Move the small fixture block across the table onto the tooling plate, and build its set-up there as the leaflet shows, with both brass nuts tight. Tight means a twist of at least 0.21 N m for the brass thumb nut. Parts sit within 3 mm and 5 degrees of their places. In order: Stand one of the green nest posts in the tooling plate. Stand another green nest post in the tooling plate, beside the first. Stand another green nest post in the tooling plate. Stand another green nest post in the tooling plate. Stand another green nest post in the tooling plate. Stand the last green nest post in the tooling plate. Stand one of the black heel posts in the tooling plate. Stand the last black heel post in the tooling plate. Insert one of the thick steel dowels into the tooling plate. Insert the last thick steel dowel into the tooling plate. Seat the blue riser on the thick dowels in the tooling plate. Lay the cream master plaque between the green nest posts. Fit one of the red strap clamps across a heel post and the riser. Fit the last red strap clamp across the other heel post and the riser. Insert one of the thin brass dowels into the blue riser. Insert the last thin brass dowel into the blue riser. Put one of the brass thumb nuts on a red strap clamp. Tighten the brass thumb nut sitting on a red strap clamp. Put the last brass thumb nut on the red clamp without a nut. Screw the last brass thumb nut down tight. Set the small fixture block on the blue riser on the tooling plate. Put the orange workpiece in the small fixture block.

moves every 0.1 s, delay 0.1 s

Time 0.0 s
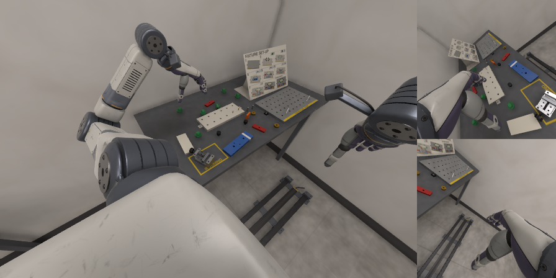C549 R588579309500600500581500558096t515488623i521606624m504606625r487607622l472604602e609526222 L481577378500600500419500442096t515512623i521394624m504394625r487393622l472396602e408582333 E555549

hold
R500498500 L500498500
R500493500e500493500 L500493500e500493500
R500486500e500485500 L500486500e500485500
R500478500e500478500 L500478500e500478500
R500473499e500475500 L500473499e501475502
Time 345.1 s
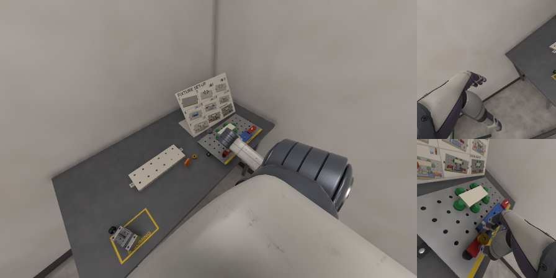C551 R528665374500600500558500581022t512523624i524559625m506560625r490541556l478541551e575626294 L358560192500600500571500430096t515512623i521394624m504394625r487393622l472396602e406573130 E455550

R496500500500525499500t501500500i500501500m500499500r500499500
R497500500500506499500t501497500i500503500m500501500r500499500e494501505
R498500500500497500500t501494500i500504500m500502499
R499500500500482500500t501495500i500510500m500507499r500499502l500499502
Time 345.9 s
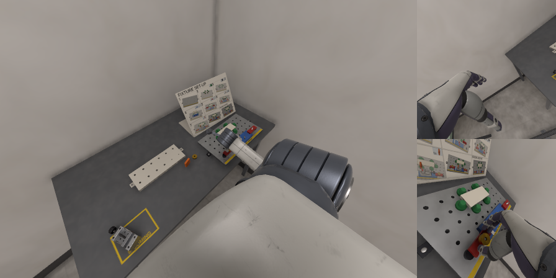C551 R528665374501600500539500592036t514521624i524571625m506572625r490540561l479539555e575626294 L358560192500600500571500430096t515512623i521394624m504394625r487393622l472396602e406572130 E455550

R501500500500439501500t501503500i499499500r500501504l500500503
R500500500500440501500t500506500i500495500m500496500l500500503
R500499501500442501500t500501500i500495500l500500502
R499499502500454501500i500495500m500496500r500500501e526423549
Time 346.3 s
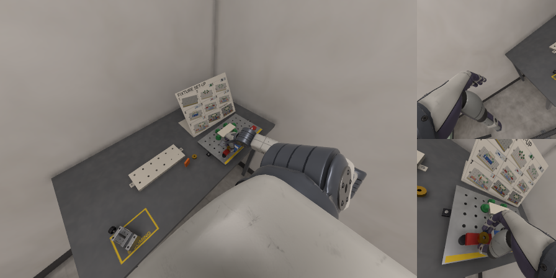C551 R528665374502600499461501592030t515524625i524568625m506570625r490540565l479539559e599603299 L358560192500600500571500430096t515512623i521394624m504394625r487393622l472396602e406572130 E455550

R499498502500474501500i500495500m500496500
R499499501i500495500m500496500
Ri500495500m500496500
Ri500499500m500496501
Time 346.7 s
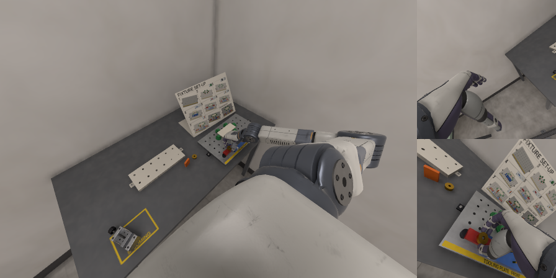C551 R528664374501600500434501575027t515522625i524563626m506565625r490540566l479539560e605583312 L358560192500600500571500430096t515512623i521394624m504394625r487393622l472396602e406572130 E455550

Rm500496501
Rm500495500
Rm500494500
Rt500503499i499498499m500499499
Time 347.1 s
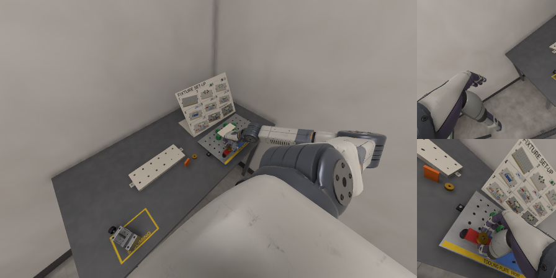C551 R528664374501600500434501575025t515522625i524563626m506560626r490540566l479539560e605583313 L358560192500600500571500430096t515512623i521394624m504394625r487393622l472396602e406572130 E455550

Rt500509498i499495498m500498498r500500499l500500499
Rt501515497i499493498m500496497r500500497l501500497
Ri499493498m500494497
Rt500511498m500495498r500500497l501501497
Rr500500497l501500497
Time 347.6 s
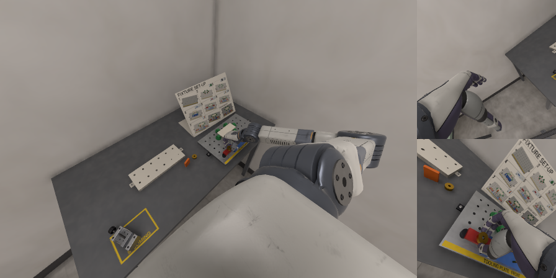C551 R528664374501600500434501575022t515524624i524563625m506559625r490540563l479539557e605583313 L358560192500600500571500430096t515512623i521394624m504394625r487393622l472396602e406572130 E455550

Rl500500498
R499500500500502500500r500500497l500500498
R499500500500517500500
R500501500500535500500i499494499r500501497l500501498
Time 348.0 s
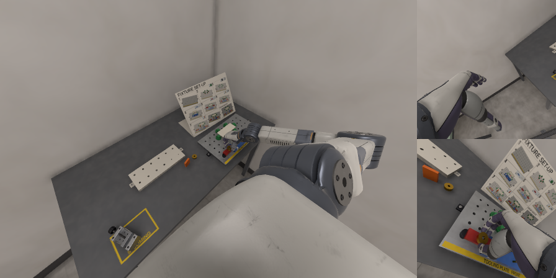C551 R528664374501600500435501576022t515524624i524562625m506559625r490540560l479540554e605583312 L358560192500600500571500430096t515512623i521394624m504394625r487393622l472396602e406572130 E455550

R500501500501551500500t501512498l500501498
R499501500501558500500t504514497i499494498
R498501500501562500500t505515497i499493498m500495498r499501498l500501498e438571474
R497501501500563500500m500494498
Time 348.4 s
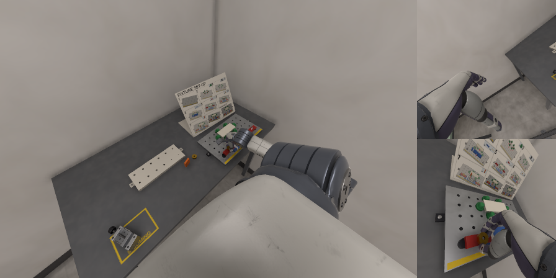C550 R528665374500600499497501600021t512524624i524561625m506559625r490541557l479541552e595609297 L358560192500600500571500430096t515512623i521394624m504394625r487393622l472396602e405572130 E455550

R497500501500564500500t506515497r499501499l500501499
R496500501500563500500t507516497r500502499e423538509
R495500501500550499500t504508499i499497499m500497499r500501500e439524513
R495500502500527499500t501500500i500500499m500499500r500499500
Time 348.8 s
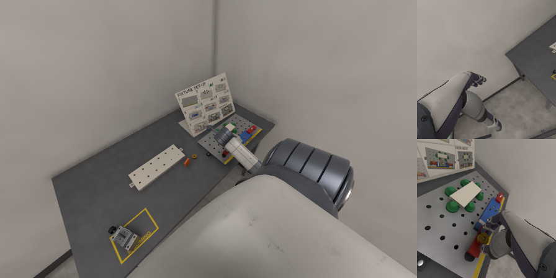C550 R528665374499600499572501569020t511525624i524561625m506559626r490543556l478542551e568629294 L358560192500600500571500430096t515512623i521394624m504394625r487393622l472396602e405572130 E455550

R495499503500507499500t501497500i500502500m500501499
R496499502500497500500t501495500i500504500m500502499
R498500501500483500500t502494500i500509500m500508498r500499502l500499502
R500500500500462500500t503497500m500508498r500499504
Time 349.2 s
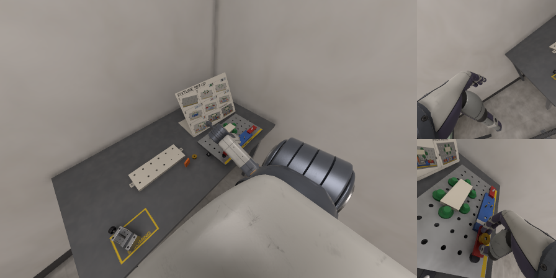C551 R527664374500600500579500562028t511521624i524564625m506565626r490541556l478542551e560631296 L358560192500600500571500430096t515512623i521394624m504394625r487393622l472396602e406572130 E455550

R501500500500446500500t503502500m500508499r500499507l501498505e566469492
R502500500500438500500m500502500l501499503
R501500500500437501500m500499501l501498503
R500500499499436501500t501502500r500500502l501499503e567435517
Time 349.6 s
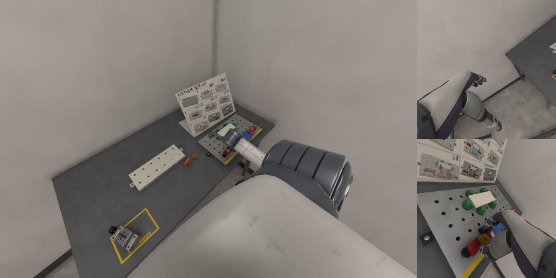C551 R528665375501600500531500595036t514521624i524571625m506573625r490540562l479540555e581622294 L358560192500600500571500430096t515512623i521394624m504394625r487393622l472396602e406573130 E455550

R500500500500439501500t500501500i500496500m500496500r500500503l500500504
R500500501500443501500m500495500
R500500501500451501500i500496500m500495500e525417554
R500499502500468501500i500496500m500495500
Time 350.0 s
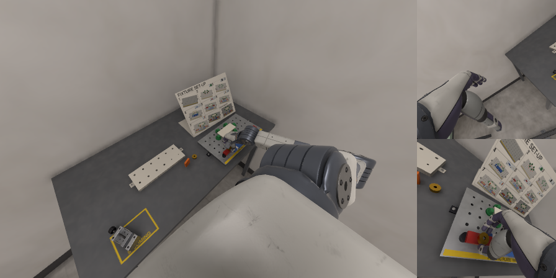C551 R528665374501600499445501583031t515521624i524567625m506568625r490540566l478539559e603596304 L358560192500600500571500429096t515512623i521394624m504394625r487393622l472396602e406572130 E455550

Ri500496500m500495500
Ri500496500m500495500
R500499500i500495500m500495500
Ri500495500m500495500
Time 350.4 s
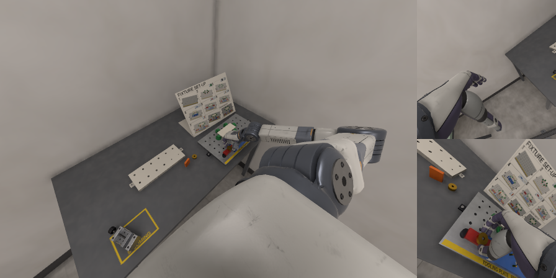C551 R528665374501600500429501571027t515521624i524563625m506562625r490540566l478539560e605580315 L358560192500600500571500430096t515512623i521394624m504394625r487393622l472396602e406572130 E455550

Ri499495500m500495500
Ri499500500m500497500
R501501500500509500500t501508499i499498499m500498499
R501501499500527500500t501514498i499495498m500497498r500500497l500500498
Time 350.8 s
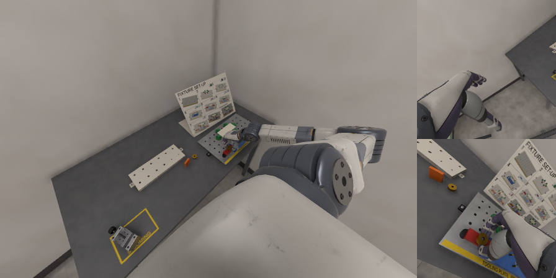C551 R528664374501600500430501571023t514520624i524560626m506558626r490540566l478539560e605580315 L358560192500600500571500430096t515512623i521394624m504394625r487393622l472396602e406572130 E455550

R500501499500543500500t501513498l501500497
R500501499500555500500t502513497i499494498m500495497r500500497
R499501500500561500500t503513497i499493498m499494497r500500497l501501498
R498501500501564499500t503514497i499492498m499493497r500500497l501500498e435568478
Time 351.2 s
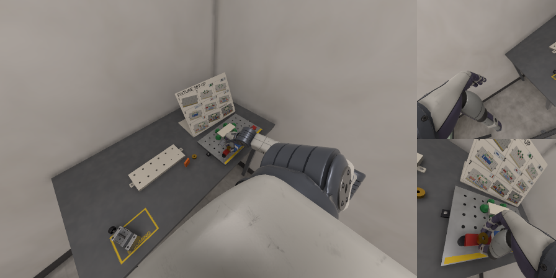C551 R528665374500600499481501598021t513523624i524560625m507559625r490540563l479540557e598604299 L358560192500600500571500430096t515512623i521394624m504394625r487393622l472396602e405572130 E455550

R497500500501566499500r500500497l500500498
R496500501501565499500t505515497r500500497l500500498
R495500501500562500500t505512498i499495498m500495498e423534512
R495500501500543500500t503505499i499498499m500498499r500500501l501500500
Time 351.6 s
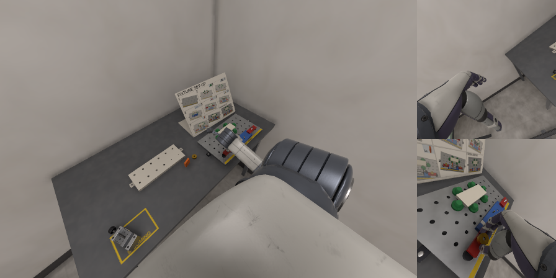C551 R528665374500600500563500578021t511523624i524559626m506559625r490540559l479540554e572627293 L358560192500600500571500430096t515512623i521394624m504394625r487393622l472396602e405572130 E455550

R495499502t501499500i500501500m500500499l500500501
R495499503500501500500t502496500i500502500m500501499
R496499502500493500500t502494500i500504500m500502499l500500501
R498499501500475500500t502495500i500511500m500509499r500500502l500500502
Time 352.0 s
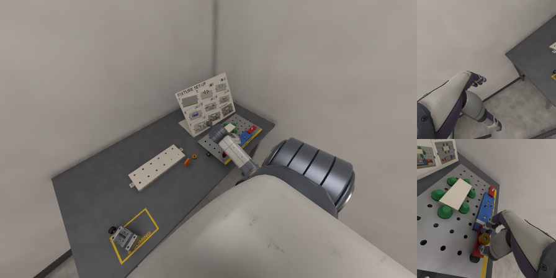C551 R528665374500600500580500560026t512521624i524561626m505564626r490540560l478540555e559632295 L358560192500600500571500429096t515512623i521394624m504394625r487393622l472396602e406572130 E455550

R500499501500455499500t502501501i500509500m501509499e555478492
R501500500500441499500t502504501m501507499r500500502l500500502
R502500500500437500500t502507500i500494500m501496500r500500504l501499503
R501501500499437501500t502508500i500494500m500496501e572443509
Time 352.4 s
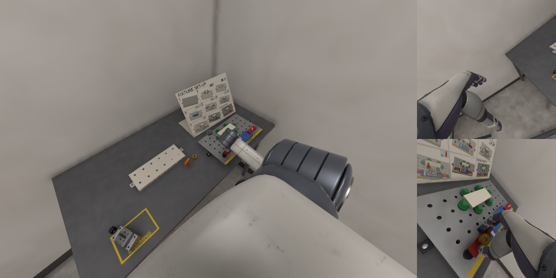C551 R528665374501600500533500595036t514521625i524571626m506573625r490540563l478540557e576625294 L358560192500600500571500430096t515512623i521394624m504394625r487393622l472396602e406573130 E455550

R500500500500440501500t501502500i500494500m500496501
R500499501500458501500i500494500m500495500l500500501
R500499502500480501500i500494500m500494500
R500500502500495501500i499493499m500494499
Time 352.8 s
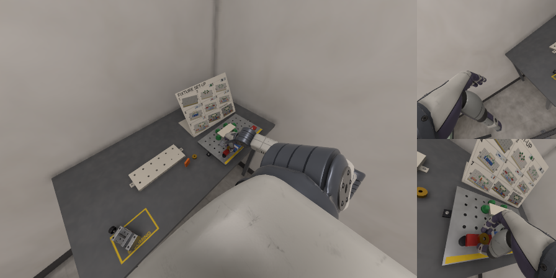C551 R527665374501600499467501594027t517522625i524562626m506566626r490540566l479539560e598604299 L358560192500600500571500430096t515512623i521394624m504394625r487393622l472396602e406573130 E455550

R501500501i499493499m500494499
Ri500498500m500494500
hold
Rt498507499i499497499m500500499
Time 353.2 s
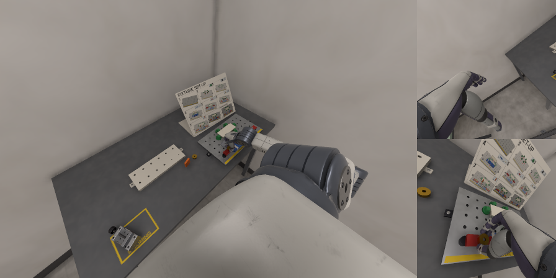C551 R527665374501600500465501594023t517521625i524558626m507560626r490540566l479539560e600602300 L358560192500600500571500430096t515512623i521394624m504394625r487393622l472396602e406572130 E455550

R501501500500511500500t499513497i499494498m500498498r500501498l500500498
R501501500500533500500t499518496i498492497m499495497r500500497
R501501501500554500500t499518496i498491497m499494497r500500497l501500497e448559479
R500501501500564500500t500517496r500500497l501501497
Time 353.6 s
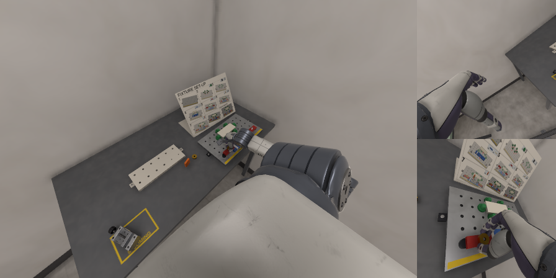C551 R527665374500600499482501598021t516523625i524558626m507560625r490540564l479539558e595609296 L358560192500600500571500430096t515512623i521394624m504394625r487393622l472396602e406572130 E455550

R500501501500565499500t501517496r500500497
R499501501500565499500t503517496r500500497l500500498e422539508
R498500500500554499500t502509499i499496499m500496499r500500499
R497499500500529499500t501501500i500499500m500499500r500500501l500500501
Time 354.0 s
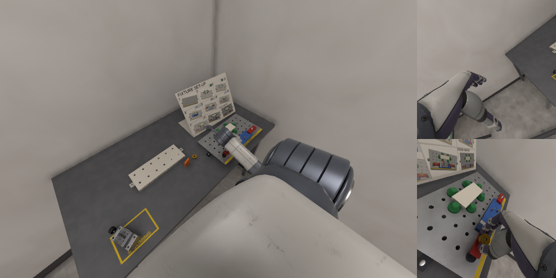C551 R528665374499600500571500570020t513524624i524557626m506561625r490540560l479540555e568629293 L358560192500600500571500430096t515512623i521394624m504394625r487393622l472396602e406572130 E455550

R498499500500508499500t501497500i500502500m500500499
R499498500500497500500t501494500i500504500m500502499r500500502
R499497500500495500500t501490500i500515500m500509499r500500502l500500501
R499498500t501495500i500516499m500510499r500500502l500500502
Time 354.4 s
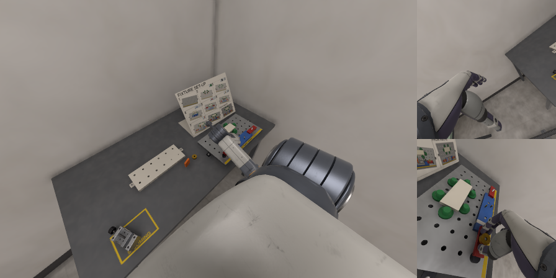C551 R527664374500600500580500560028t514520625i524561626m506565625r491540562l479540556e559632295 L358560192500600500571500429096t515512623i521394624m504394625r487393622l472396602e406573130 E455550

Rt501501500i500510499m500508500r500500502
Rm500503501r500500502l500500502
hold
R501500500499497500500m500499500r500500502
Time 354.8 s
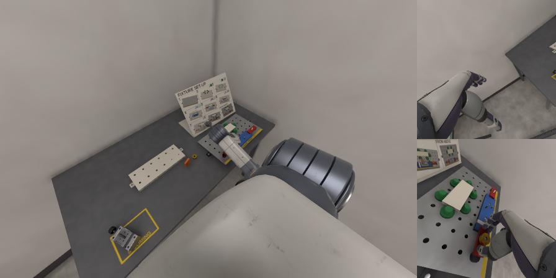C551 R527664374500600500579500562040t515519625i524574625m506574625r491540565l479540558e560632295 L358560192500600500571500430096t515512623i521394624m504394625r487393622l472396602e406573130 E455550

R501500500499479500500t500501500l500499501
R501500500500457500500e553480492
R501500500500442500500
R501499500500438501500
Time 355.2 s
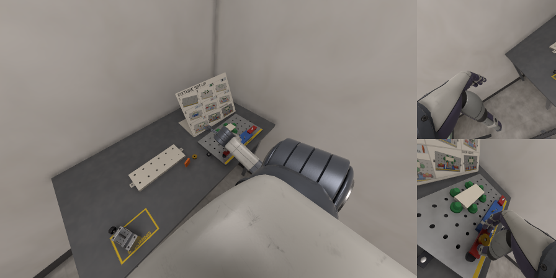C551 R528664374501600499560500580038t515520625i524574625m506574625r491540566l478539559e569629294 L358560192500600500571500430096t515512623i521394624m504394625r487393622l472396602e406572130 E455550

R500499500500437501500e571443508
R499499500500439501500
R499499500500458501500
hold
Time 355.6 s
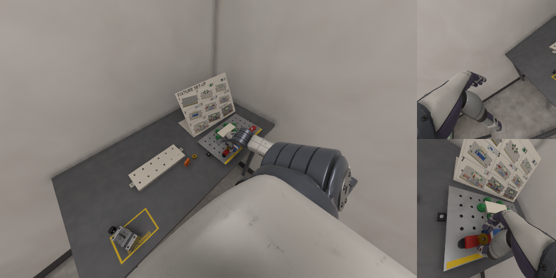C551 R528664374502600499474501596039t515520625i524574625m506573625r491540566l478539560e595608297 L358560192500600500571500430096t515512623i521394624m504394625r487393622l472396602e406572130 E455550

R499499500
hold
hold
Re498504496
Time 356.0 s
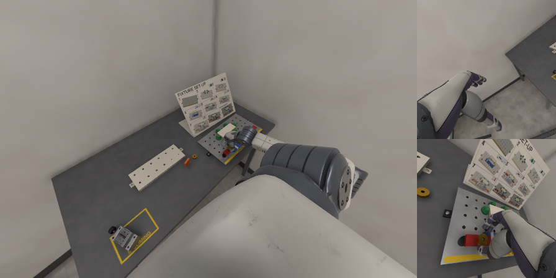C551 R528664374501600500466501594039t515520625i524574625m506573625r491540566l478539560e599603299 L358560192500600500571500430096t515512623i521394624m504394625r487393622l472396602e406572130 E455550

Re492514488
Re485524481
Re481529478
Re478529478
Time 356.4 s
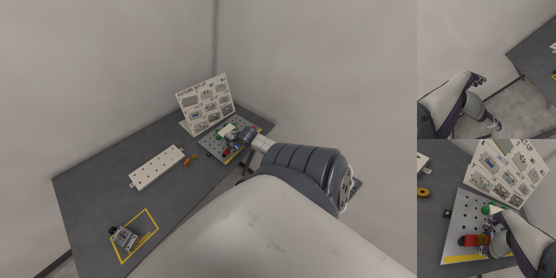C551 R527664374500600500466501594039t515520625i524574625m506573625r491540566l478539560e597607295 L358560192500600500571500430096t515512623i521394624m504394625r487393622l472396602e406573130 E455550

R500500500500499500500e477526480
Re484516487
hold
hold
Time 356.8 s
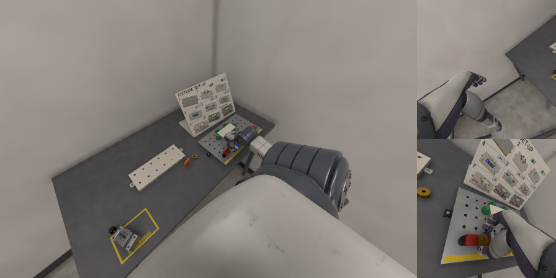C551 R528664374500600499465501594039t515520625i524574625m506573625r491540566l478539560e589617288 L358560192500600500571500430096t515512623i521394624m504394625r487393622l472396602e406573130 E455550

hold
R501500498500479500500t500504499i500499500m500499500
R502500496500458500500t501512498i499495500m500495499r499501498l501501498
R503500496500449500500t501520495i499491498m500491497r500500497
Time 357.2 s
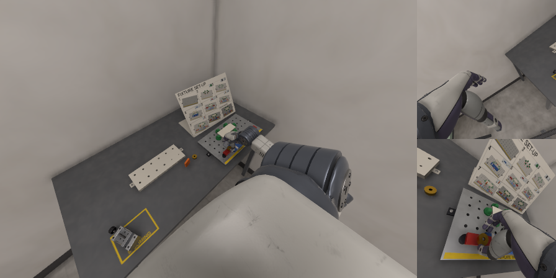C551 R528664374501600499450501587036t515522624i524573625m506573625r491540566l478539560e591615289 L358561192500600500571500430096t515512623i521394624m504394625r487393622l472396602e406573130 E455550

R502500499500451501500t502521494i499489498m500489497r500500497l501500497e528440548
R500500501500453501500t498494501i500502500m500502501r500500502l500500501e511457545
R499500502500452501500t497490502i501504501m500504502r500500502
R499500502500451501500t496489502i501505501m500505502l500500502
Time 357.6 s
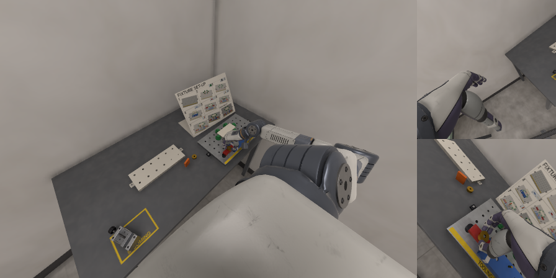C551 R528664373501600500408501538026t517528623i523568624m506568624r490540565l479539558e603592307 L358560192500600500571500430096t515512623i521394624m504394625r487393622l472396602e406572130 E455550

R499500501499447501500t498495501i500502501m500502501
R500500500499443500500t500501500
R500500501499438500500i500499500
R500500501499436500500i500499500
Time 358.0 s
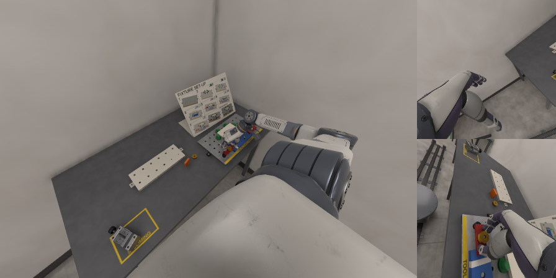C551 R528664373501600501406501467035t514521625i524572626m506571626r490540566l479539559e596590321 L358560192500600500571500430096t515512623i521394624m504394625r487393622l472396602e406572130 E455550

R500500501499435500500t501506500i500494500m500494500
R500500500499435499500
R500500500499443499500t500505500i500494500m500494500
R500499500500466499500t500505500i500494500m500494500
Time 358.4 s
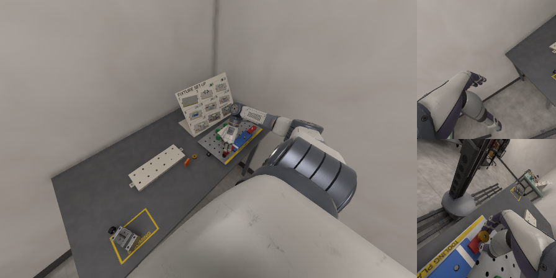C551 R528664373500600500464500407025t515526625i524567626m506567626r490540566l479539559e581593335 L358560192500600500571500430096t515512623i521394624m504394625r487393622l472396602e406572130 E455550

R500500500500487499500t500504499i500496499m500497499
Rt502517495i498490497m500492496r500501498l500500499
Rt503530488i497484494m500486493r500500497l500500497
Rt504532487i497483494m500486493
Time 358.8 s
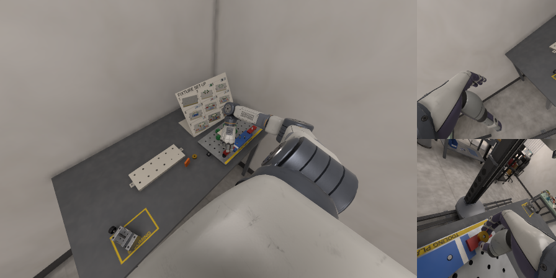C551 R528664373500600500483500401022t515528625i524566626m506564626r490540565l479539559e576595338 L358560192500600500571500429096t515512623i521394624m504394625r487393622l472396602e406572130 E455550

Rt504533485i498481493m499484492r500500497l501501497
R502499500500502499500r500500497
R502500499500519500500l501501498
R503501499500541500500r500500497l500500498
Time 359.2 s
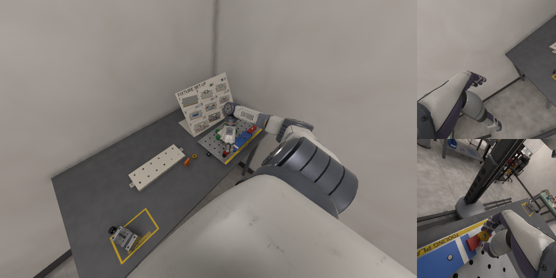C551 R528664373501600500481500402019t514530624i525565626m505563625r491540561l479540555e576595338 L358560192500600500571500430096t515512623i521394624m504394625r487393622l472396602e406572130 E455550

R503501498501557500500
R503501498501562500500t507533486r499501497l500500498
R502501499500562500500
R502501499500563500500
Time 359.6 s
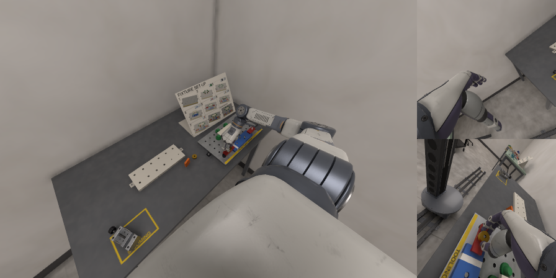C551 R528665373501600501421501439019t512530624i525564625m505564625r490541558l479540553e587592330 L358560192500600500571500430096t515512623i521394624m504394625r487393622l472396602e406572130 E455550

R502501499500559500500t509533485i496482493r500501499l500501499
R502501499501555500500
R502502498501552500500e521497466
R501501498500549501500i497480493m500485493r500501499l500501499e512515460
